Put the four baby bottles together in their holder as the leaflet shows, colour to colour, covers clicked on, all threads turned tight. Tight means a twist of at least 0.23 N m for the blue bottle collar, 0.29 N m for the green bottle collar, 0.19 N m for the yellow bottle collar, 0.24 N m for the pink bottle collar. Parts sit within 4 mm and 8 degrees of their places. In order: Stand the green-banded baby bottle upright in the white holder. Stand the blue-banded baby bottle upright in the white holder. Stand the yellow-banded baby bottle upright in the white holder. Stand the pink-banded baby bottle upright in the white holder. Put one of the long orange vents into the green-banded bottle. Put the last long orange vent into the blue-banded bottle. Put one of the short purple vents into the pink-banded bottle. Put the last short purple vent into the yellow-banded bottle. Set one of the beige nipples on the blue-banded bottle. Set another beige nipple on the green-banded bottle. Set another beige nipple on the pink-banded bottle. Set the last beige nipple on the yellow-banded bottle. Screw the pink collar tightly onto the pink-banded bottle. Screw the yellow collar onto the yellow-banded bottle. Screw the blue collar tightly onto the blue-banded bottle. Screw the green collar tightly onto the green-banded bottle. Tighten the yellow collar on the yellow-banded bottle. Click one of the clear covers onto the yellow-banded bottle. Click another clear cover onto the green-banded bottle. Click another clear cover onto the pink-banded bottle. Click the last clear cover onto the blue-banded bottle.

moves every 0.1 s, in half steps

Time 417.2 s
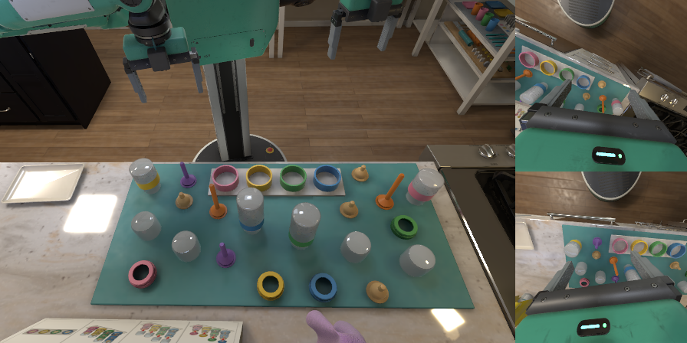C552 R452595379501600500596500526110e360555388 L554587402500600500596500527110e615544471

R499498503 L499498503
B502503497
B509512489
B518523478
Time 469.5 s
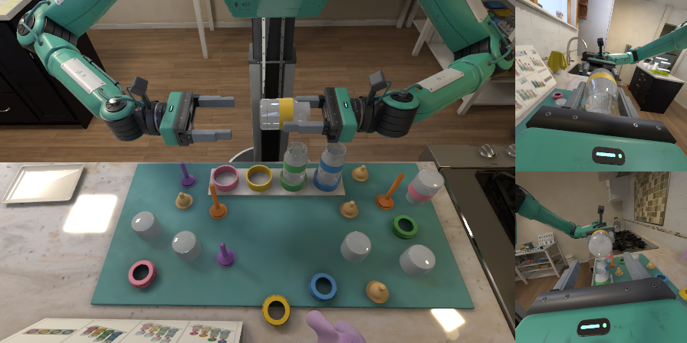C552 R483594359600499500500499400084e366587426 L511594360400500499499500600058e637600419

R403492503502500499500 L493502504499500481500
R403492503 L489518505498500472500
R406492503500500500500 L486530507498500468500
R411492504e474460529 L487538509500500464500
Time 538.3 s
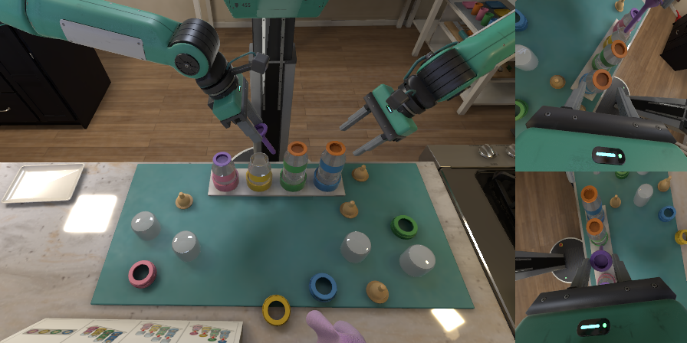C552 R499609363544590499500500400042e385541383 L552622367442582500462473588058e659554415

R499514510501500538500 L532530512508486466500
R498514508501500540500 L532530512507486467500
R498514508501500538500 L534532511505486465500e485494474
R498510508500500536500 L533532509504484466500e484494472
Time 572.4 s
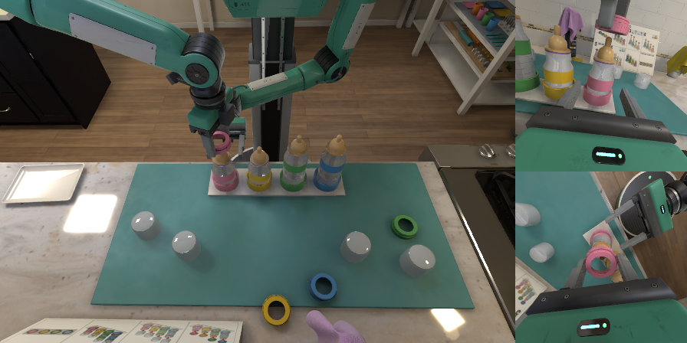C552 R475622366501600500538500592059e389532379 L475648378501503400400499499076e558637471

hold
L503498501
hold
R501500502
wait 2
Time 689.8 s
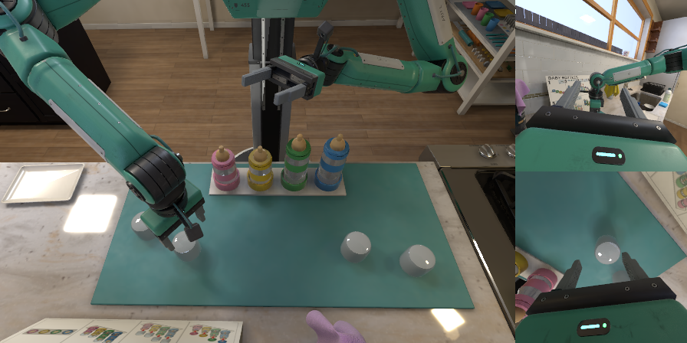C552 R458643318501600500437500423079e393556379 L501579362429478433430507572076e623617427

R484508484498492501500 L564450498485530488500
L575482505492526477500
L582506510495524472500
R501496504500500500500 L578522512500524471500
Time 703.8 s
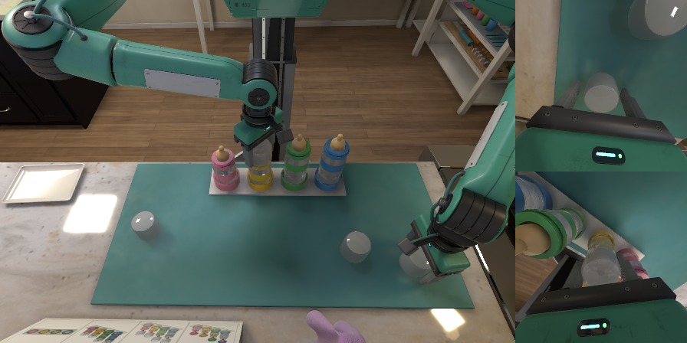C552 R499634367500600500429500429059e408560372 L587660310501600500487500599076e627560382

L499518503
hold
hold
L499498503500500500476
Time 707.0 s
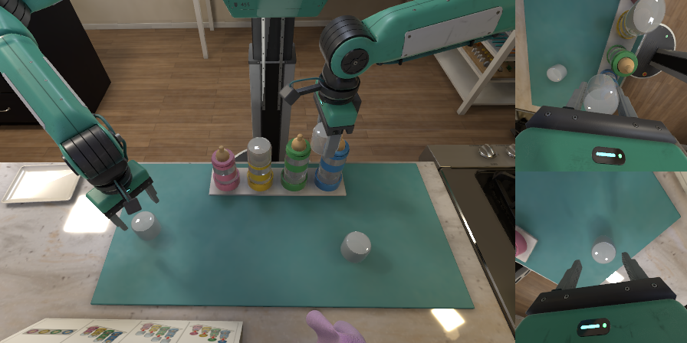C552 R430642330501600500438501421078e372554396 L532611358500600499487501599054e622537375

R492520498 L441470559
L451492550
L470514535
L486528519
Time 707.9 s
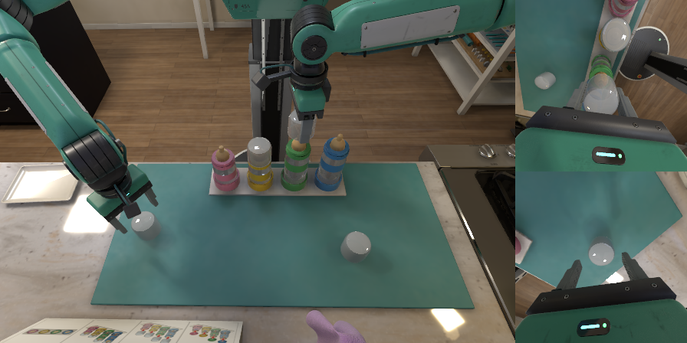C552 R429644329501600500438500421078e372555397 L522613367501600499487501599054e612537370

hold
R504498502 L504500502
R506496501
L504500502
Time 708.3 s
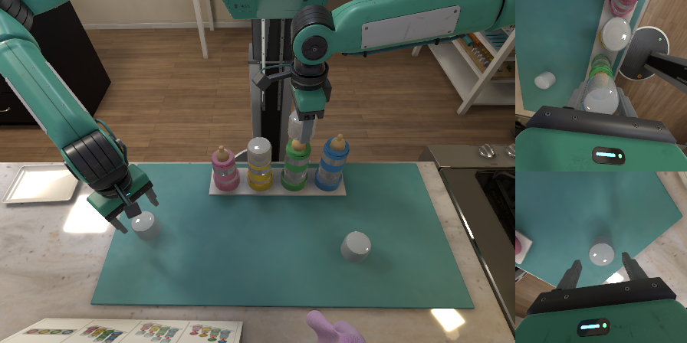C552 R429643329501600500438500421078e372555396 L522613367501600499487501599054e612537370

hold
hold
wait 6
L502508503496500501500
L502518503491500501500
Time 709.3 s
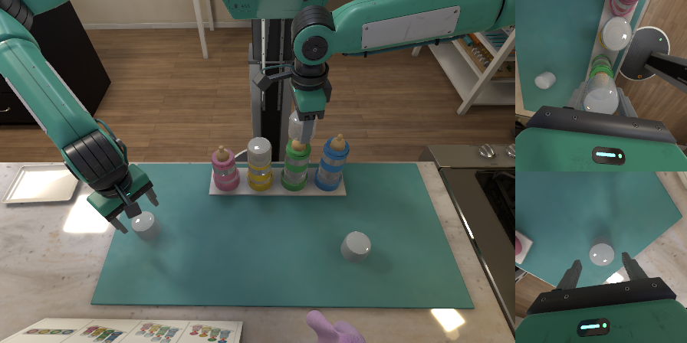C552 R429643329501600500438500421078e372555396 L522614367501600498487502599054e612538370

L502526506488500503500
L502530506485500503500
L503528505487500502500
L503522505489500502500
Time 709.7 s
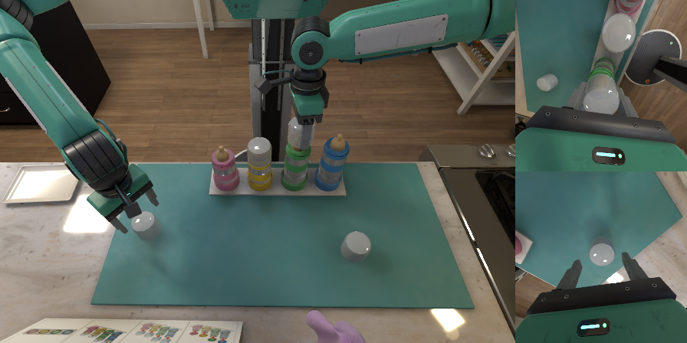C552 R429643329501600500438500421078e372555396 L522620368500599489487511599056e612541370

L502518503494504502500
L501516502497508499500
L501512497501516497500
L501506494499524496500
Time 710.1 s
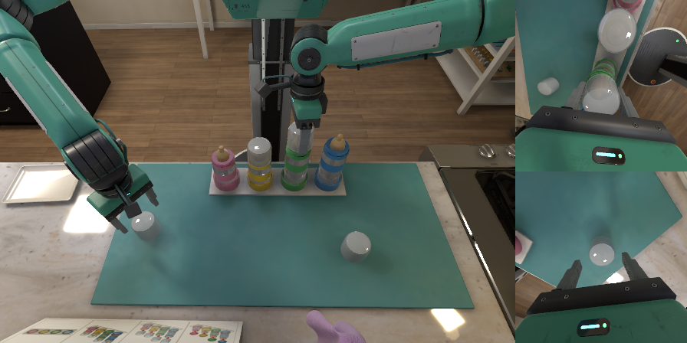C552 R429643329501600500438500421078e372555396 L522624367499599486494514599058e611543370

L503504493499530496500
L502506496499534496490e493486497
L503506498503536493500
L500502500506536494500
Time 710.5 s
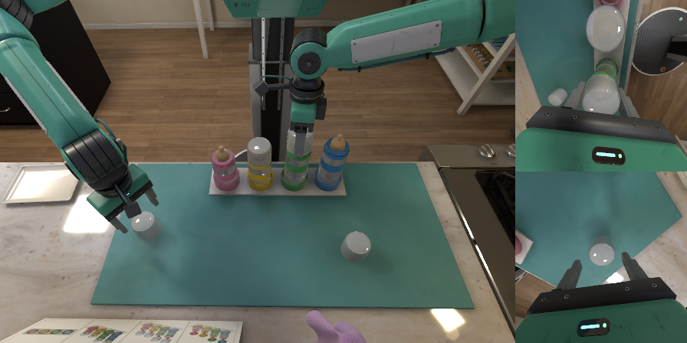C552 R429643329501600500438500421078e372555396 L522624366499599487519513597058e610540369

L499504503511534495500
L499504503511534495500
L501504502512532497500
L502506503512526497500
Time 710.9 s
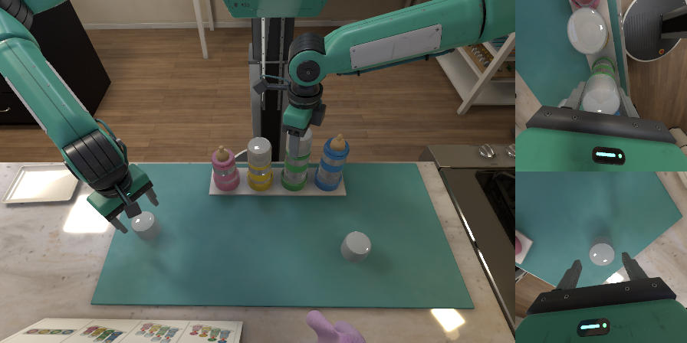C552 R429643329501600500438500421078e372555396 L522625366500600496543504590058e609539369

L502512503509516499500
L504520502
L504528502
L504534502
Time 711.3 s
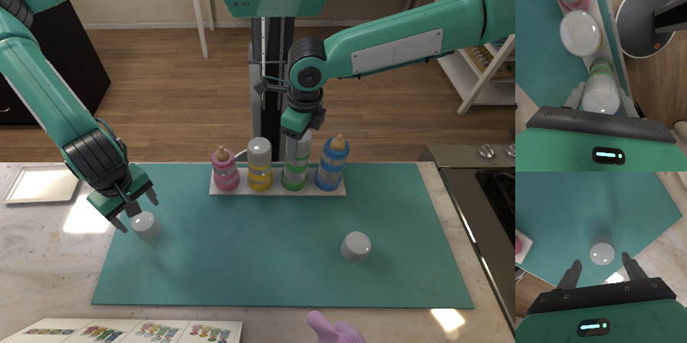C552 R429643330501600500438500421078e372555396 L522626367500600499549500587058e608540369

L504536502
L504532502
L504516502
L504500502
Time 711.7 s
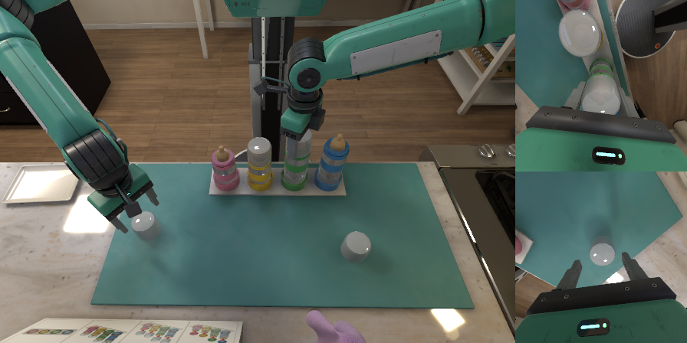C552 R429643330501600500438500421078e373555396 L522626367501600499549500587058e608540368

L504486502
L504474502
L503474505
hold
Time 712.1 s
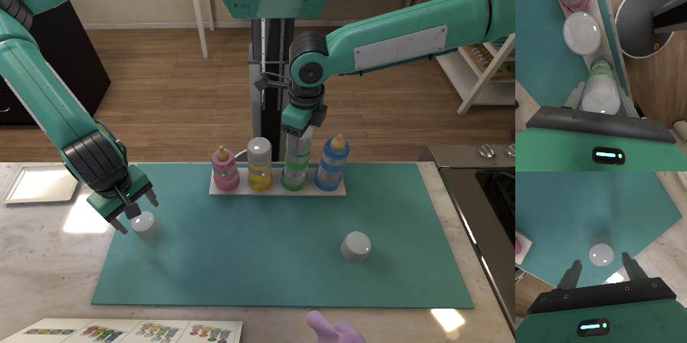C552 R429643329501600500438501421078e372555396 L522623366500600500549500587058e609538369

R502498503 L502496503499500498500
hold
hold
hold
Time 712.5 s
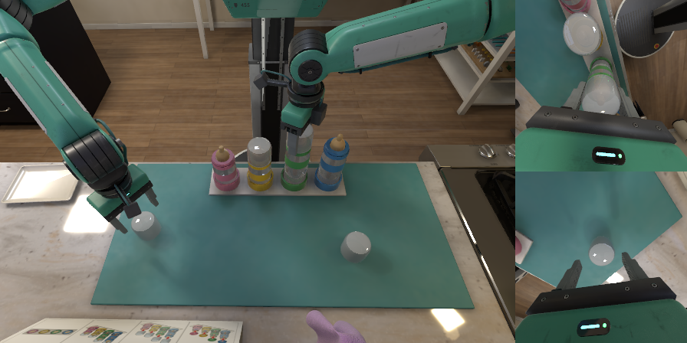C552 R429643329501600500438501421078e372555396 L522623367501600500549500587058e609538369

hold
R502514503498498501500 L504508502
R501532502 L504518502
R501548502 L504522502
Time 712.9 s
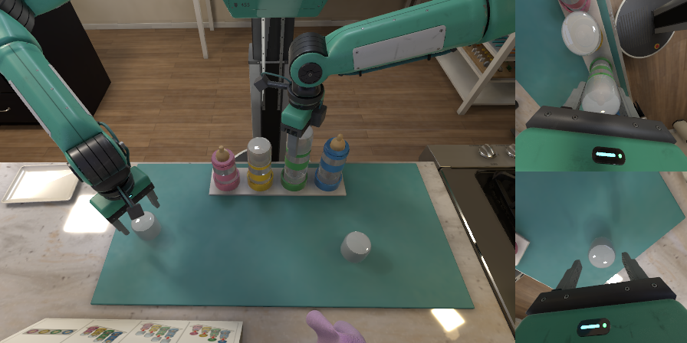C552 R429647329500600499439500421078e373557396 L522625367500600499549500587058e609539369

R501552502 L503518501e493506497
R501548502 L503510501e493500497
R501538502 L502506503499500498516
R501526502
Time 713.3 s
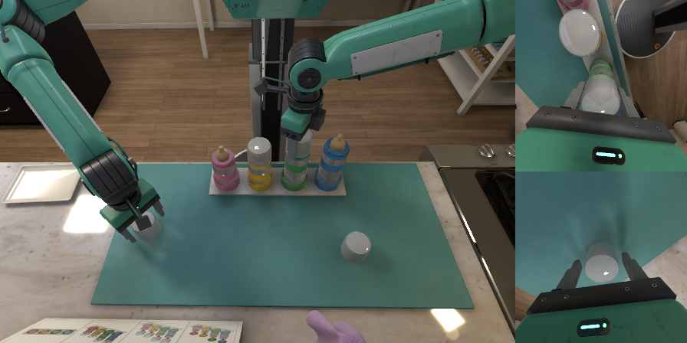C552 R429657329500600500439500421078e375562395 L522626367501600500549500587060e608540368

R501518502
hold
L502498503
R502496503499500498474
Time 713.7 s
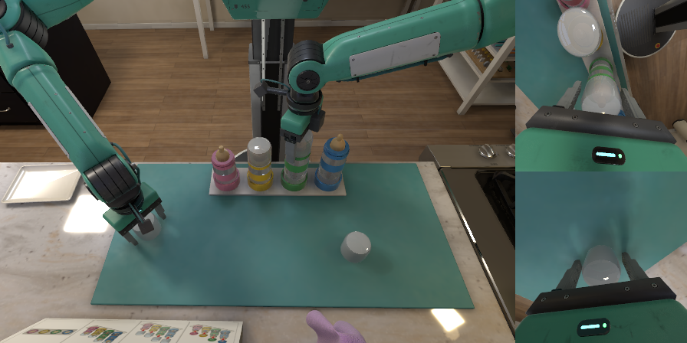C552 R429660329500600500439500421078e376563395 L522627367501600499549500587074e608540368

hold
hold
hold
R501498502 L502496503
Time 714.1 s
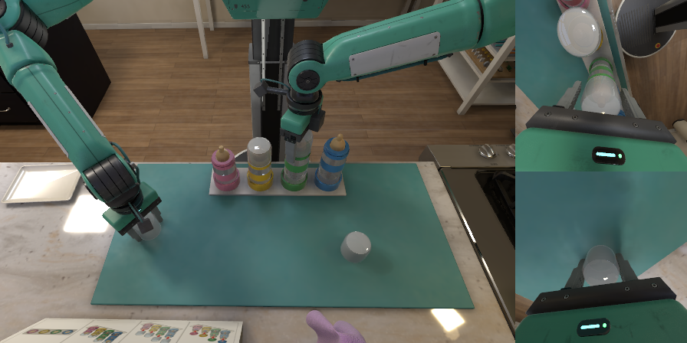C552 R429660329501600499439500421056e376563395 L522627367501600499549500587074e608540368

L502480503
R501498502500500500496 L503460501
L503434501
R502496503 L504418499
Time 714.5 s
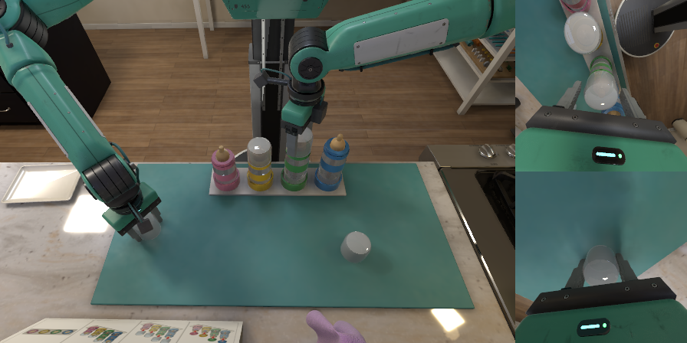C552 R429660329501600499439500421055e376563395 L522619366501600499549500587074e609536369

R502480503e501486497 L509424489
R506460506498498501500 L519446475500498500500
R524442518498494501500 L531482457501496502500
R543436531501488502500 L538518445501496502504
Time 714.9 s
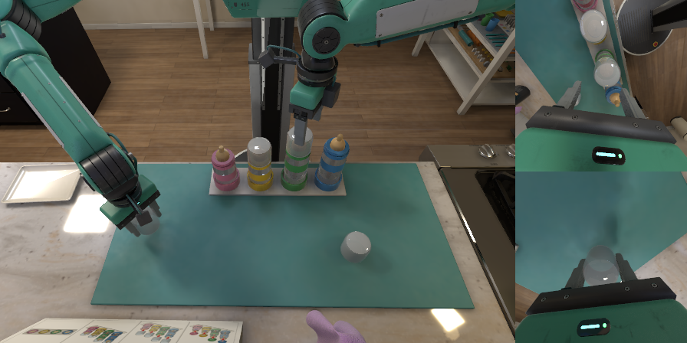C552 R431653331501600499441499420055e374559396 L526608361501600499548500588074e614529372

R556434540501482502500 L541540436500496500500
R563438547502480499500 L544554432500494500500
R565440550502480499500 L545558434e513532505
R568440551500480500500 L543560435498496501500e509532503
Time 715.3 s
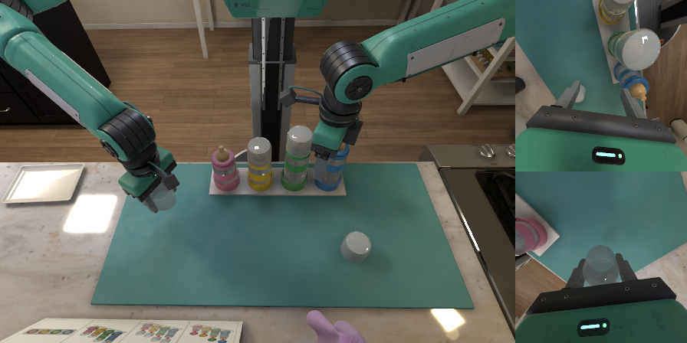C552 R444639341501600499452500412055e373554395 L535619346501600500545500589078e619536373

R568442551500480500500 L541558436498494501500e507530503
R566442552502480499500 L541558436498494501500
R566442552503478501500 L542558433498496501500
R568440551500478500500e526478471 L542558433498496501500
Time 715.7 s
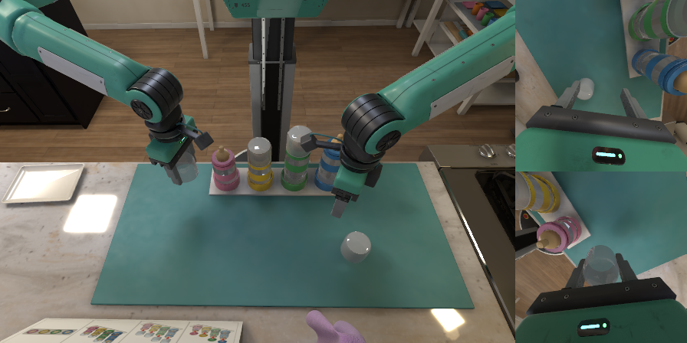C552 R457627352501600499467499406055e375550392 L545632332500600500541500591078e620542374

R568442551500480500500e529478468 L541556436498496501500
R565450550500480500500e533480466 L536550442500496500500
R558470547500482500500 L528538455500496500500
R547490538502484499500 L519526471
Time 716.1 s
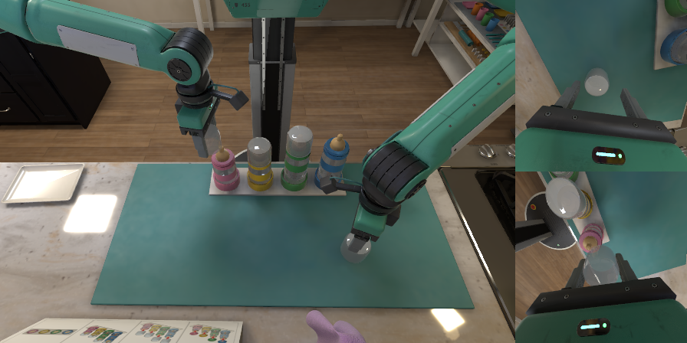C552 R471617363500600498481499402055e382546386 L553644320500600501539499592078e618549373

R531512525502490499500 L507510486
R516526516 L501502497
R504520507500498500500
hold
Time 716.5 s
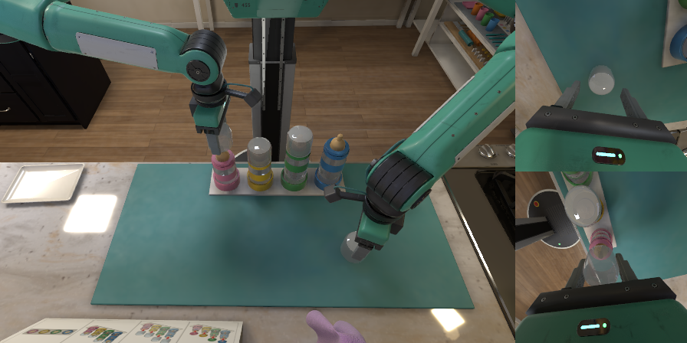C552 R475621366501600499486500401055e385549383 L554645317500600500538500592078e617550373

hold
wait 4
L498498504
R499500503
L499498503
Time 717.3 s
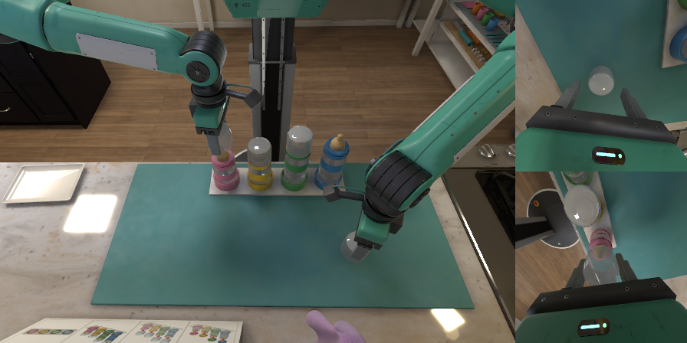C552 R475621366501600499487500401055e385549383 L554645318500600500538500592078e617550373

R499498503
hold
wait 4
R501508504494500502500
R503518505491500504500
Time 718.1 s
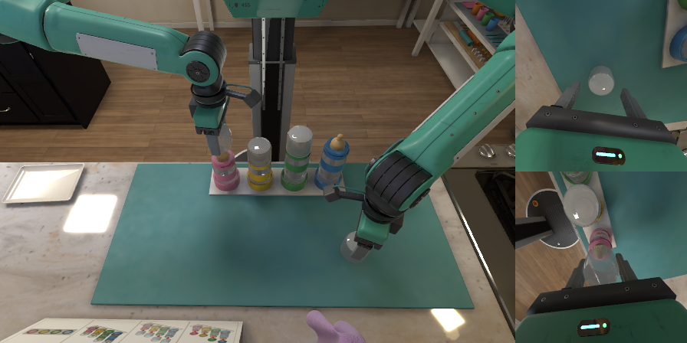C552 R475622366500600498486498401055e385549383 L554645318500600500538500592078e617550373

R506526508487500506500
R504530507486502507500
R504526507487502506500
R503520508492500506500
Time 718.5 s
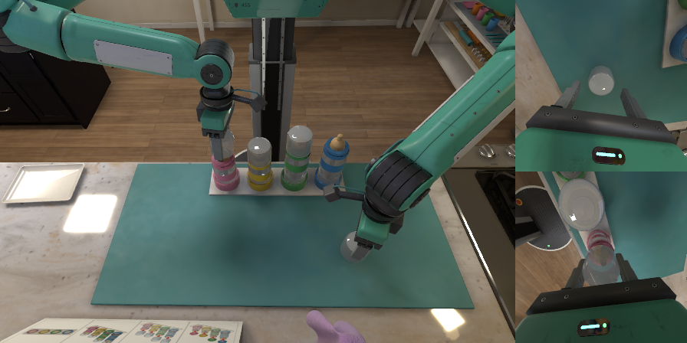C552 R476628367496599489486488402056e388553381 L554645318500600500538500592078e617550373

R501518504495504503504
R499518503497508499500
R499512498499516498500
R497506495498524497500
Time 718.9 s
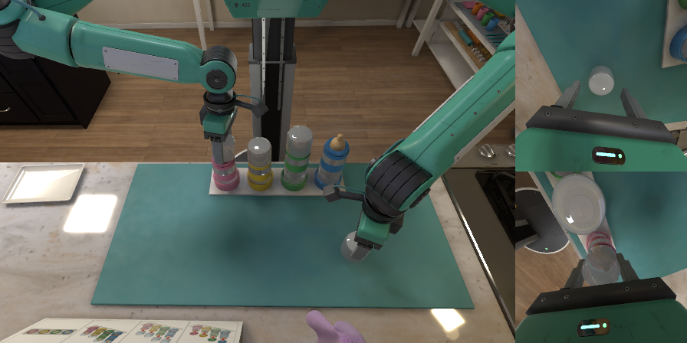C552 R476632367494599487480486403058e389556381 L554645318500600500538500592078e617550373

R497502495498530497500
R496502498499534496490e499506503
R497502499501536494500
R498502501504536492500
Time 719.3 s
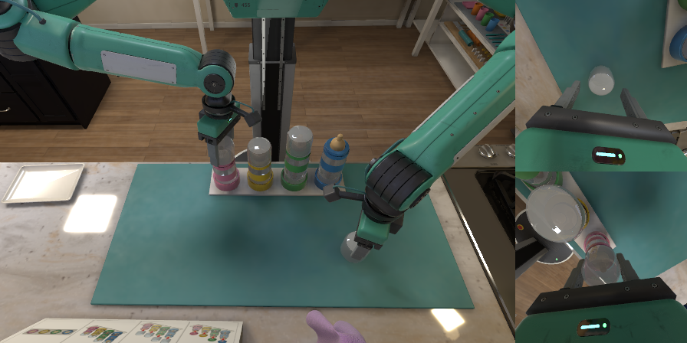C552 R475633366495599488456487411059e388557382 L554645318500600500538500592078e617550373

R498502504509536492500
R498502504509534492500
R499504503512530492500
R501506504512526492500
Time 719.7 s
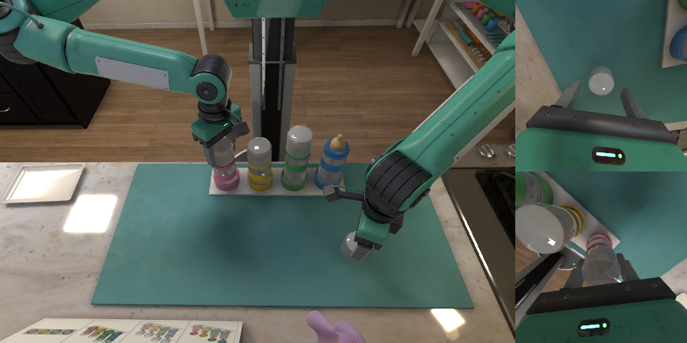C552 R475634366499600497434497425059e386560385 L554645318500600500538500592078e617550373

R501510504507516496500
R501516504
R499524506
R499530506
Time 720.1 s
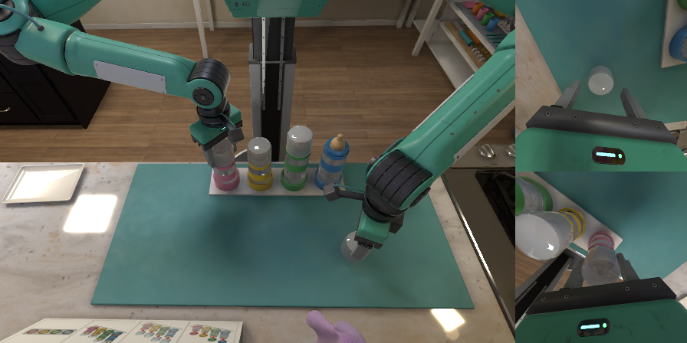C552 R476634366501600499429500429059e386562385 L554645318500600500538500592078e617550373

R499530506
R498528504
R498514504
R498500504
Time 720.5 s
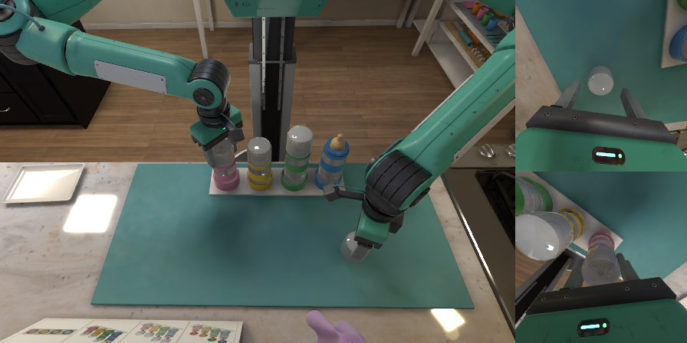C552 R476635366501600499429500429059e386562385 L554645318500600500538500592078e617551373

R499484506 L500496500
R499472506e501480494
R499476506
hold
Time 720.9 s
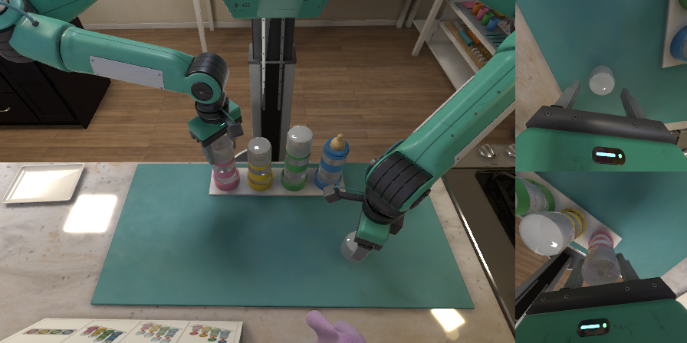C552 R475631366501600499429500429059e385559385 L554645317500600500538500592078e617550373

hold
hold
hold
R499506503 L501514504498498501500
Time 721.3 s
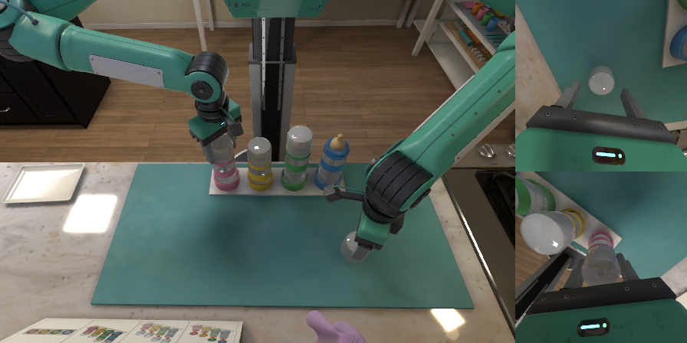C552 R475631366501600499429500429059e385559385 L554645317500600500538500592078e617550373

R501514504 L502532503
R499518506 L502546503500500500500
R498518504 L501552502
R498512504 L499550503
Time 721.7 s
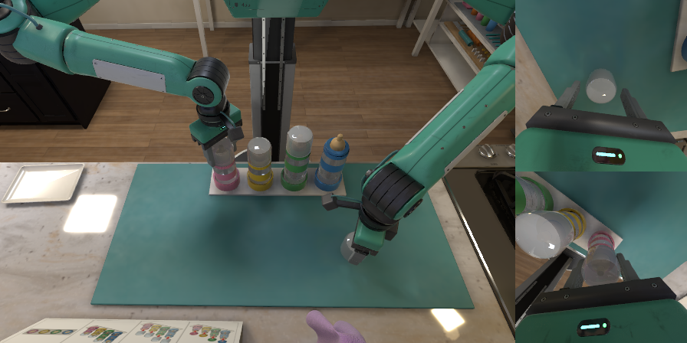C552 R475634367501600499429500429059e385561385 L555653318500600500538500593078e615556373

R498504504501500502515 L499538503
L499526503
L501516502
R501498502 L501508502
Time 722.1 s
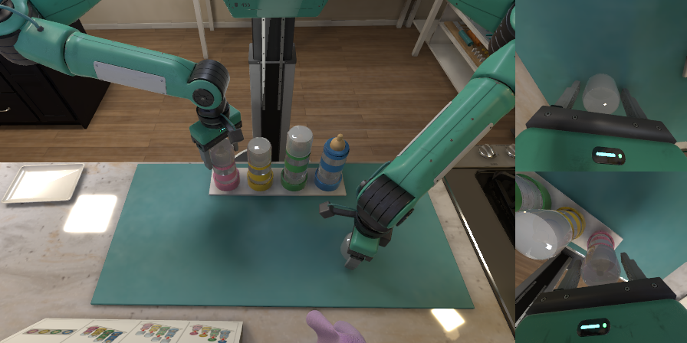C552 R475635367500600499429500429074e386561385 L555661318500600500538500592078e613560373

hold
hold
L499498503500500500474
hold
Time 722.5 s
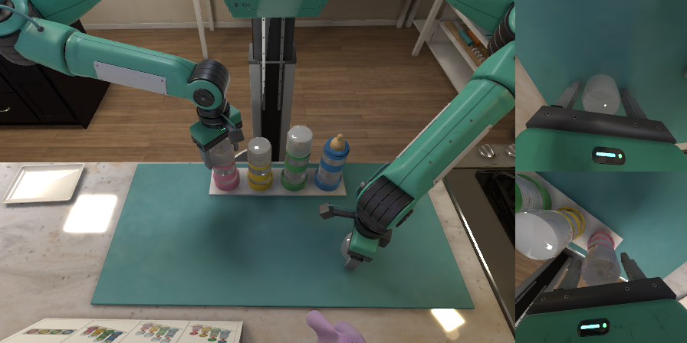C552 R475635367500600500429500429074e386561385 L555662318500600500538500592078e613560373

hold
hold
R501496502
R501478502
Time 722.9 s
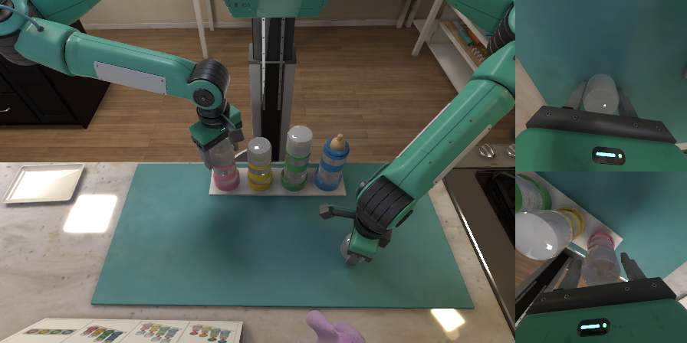C552 R475635367500600500429500429074e386561385 L555662318500600500538500592056e613560373

R499454503 L501498502500500500495
R495428503500496500500
R491414504500492500500 L501494504
R478422510500482500500 L499476506
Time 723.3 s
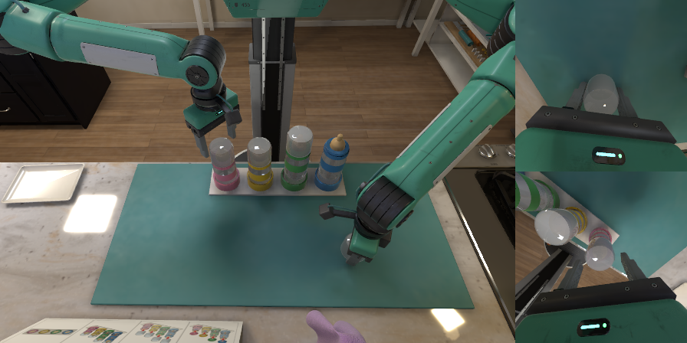C552 R474621367500600499431500427074e383554385 L555662318500600500538500592055e613560373

R466440513500470500500 L499456510500498500500
R458452516503464501500 L497434528500496500500
R456456517503462501500 L494418548500494500500e534450508
R456458517500462500500 L491414562500492500500e536444510
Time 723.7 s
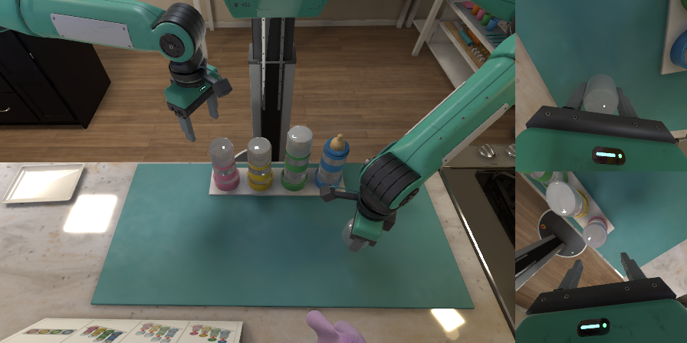C552 R466610369500600500452500412074e375547392 L554649323500600499535501594055e619552375

R456460517500464500500e467470537 L491416569500490500500
R455460516501464502500 L490418572502488499500
R455460516501462502500 L490416572502488499500
R458462516500464500500 L491420573502490499500
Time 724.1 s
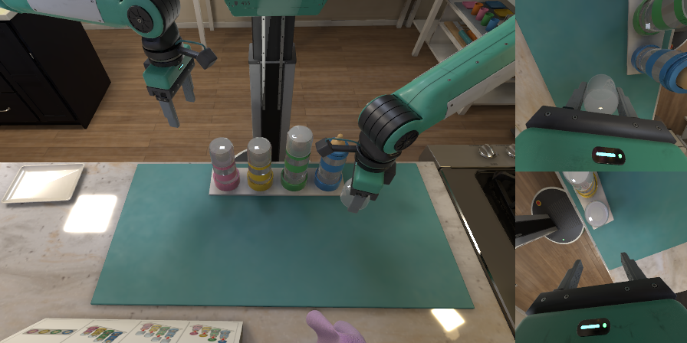C552 R456601372500600500479500402074e367541401 L551631337500600499528501596054e627540378

R461462514502466499500 L490418572502490499500
R469470511500474500500 L490418572503490501500
R480478509500482500500 L489418573503490501500
R492490506501490502500 L490426574500488500500
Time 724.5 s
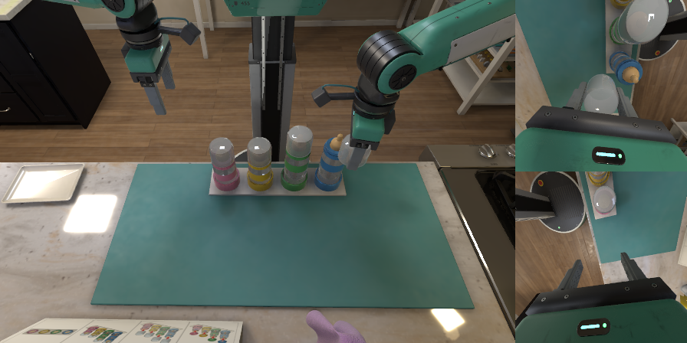C552 R449595375500600500499500400074e362538408 L548613352500600499520501598054e632532382

R497496502 L490442574500488500500
L492476563502492499500
R501498502 L494512548502494499500e495502496
L496534529
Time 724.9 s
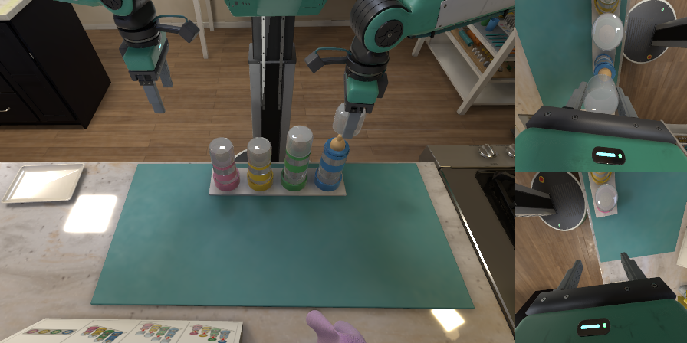C552 R448594375500600500500500400074e361539408 L545607366500600499514501599054e633529383

L496538512501498502500
L499524506
L502508503
hold
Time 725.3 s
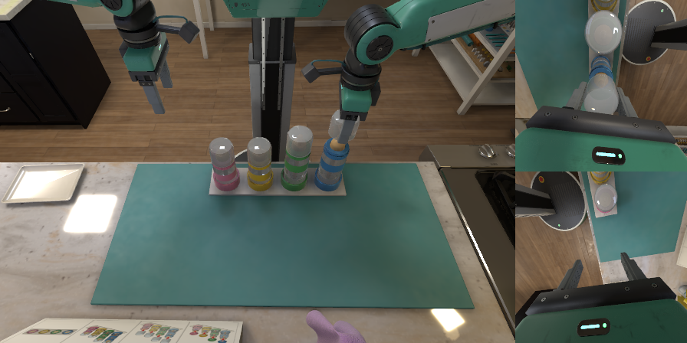C552 R448594374500600500500500400074e362539408 L545613367499600500513500599054e633532383

hold
hold
hold
hold
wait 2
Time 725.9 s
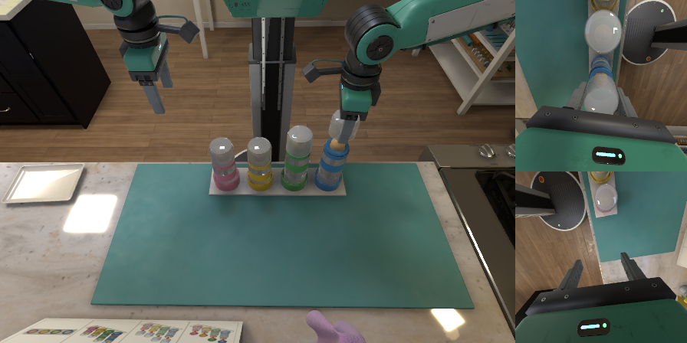C552 R448594374500600500500500400074e362539408 L545613367499600500513500599054e633532383

L502506503496500501500
L503516505491500504500
L502522506487500506500
L503526505486500507500
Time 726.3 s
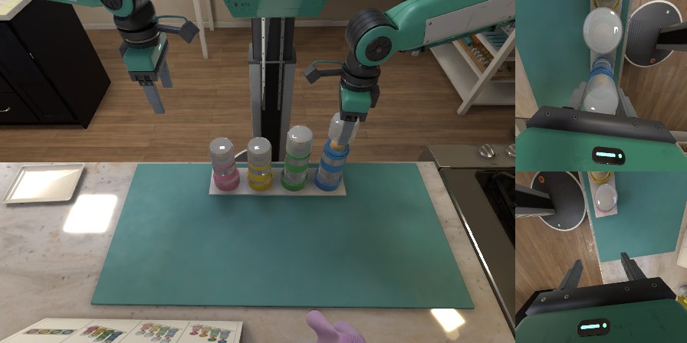C552 R448594375500600500500500400074e361539408 L545616367497600494513506599055e634534384

L503524505487500506500
L503518505491500504500
L501516504495504503500
L499518503498508501500
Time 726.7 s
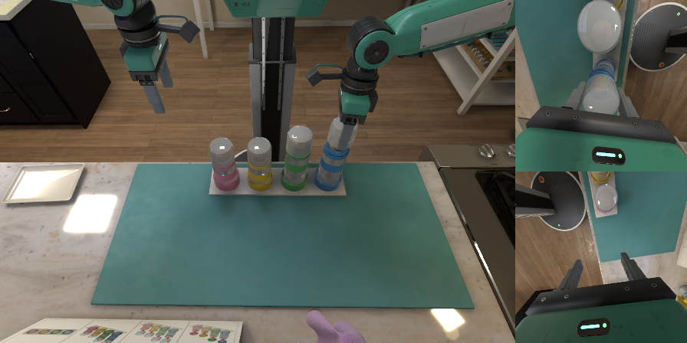C552 R448594375500600500500500400074e361539408 L545621368494599487513513598058e636538385

L499512498499516498500
L497504495498524497500e493490493
L497502495497532495490
L499502496497536495500
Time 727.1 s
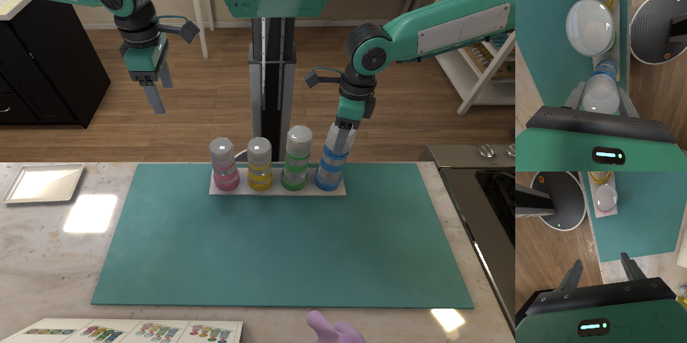C552 R448594374500600500500500400074e362539408 L545623367494599487530514594059e635537384

L500502500501536494500
L498502501506536494500
L498502501509534492500
L499502503511532491500
